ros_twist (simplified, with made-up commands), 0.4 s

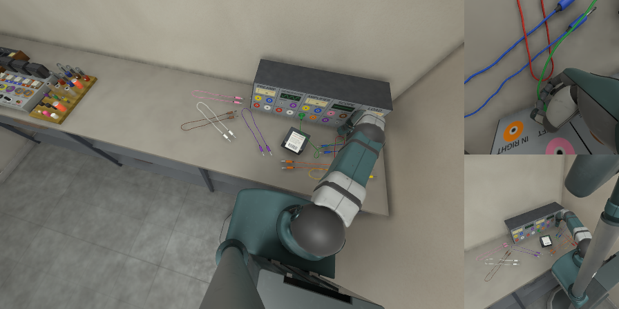R 719 -339 892, 53 -65 -55, -11 59 -80, 0, tips 21 37 105, 20 53 107, 6 45 63. Base. Camera -7 188 1778, 40 11 -91, 26 -96 0

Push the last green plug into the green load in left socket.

twist: {linear: {x: -0.025, y: 0.003, z: 0.000}, angular: {x: 0.01, y: 0.01, z: -0.01}}
gripper: {position: 0.012}
thumb: {thumb_x: -0.004, thumb_y: -0.055, thumb_z: 0.022}
index: {index_x: -0.010, index_y: 0.066, index_z: 0.020}
middle: {middle_x: 0.000, middle_y: -0.004, middle_z: 0.026}
cmd_vel: {linear: {x: 0.002, y: 0.000}, angular: {z: 0.008}}
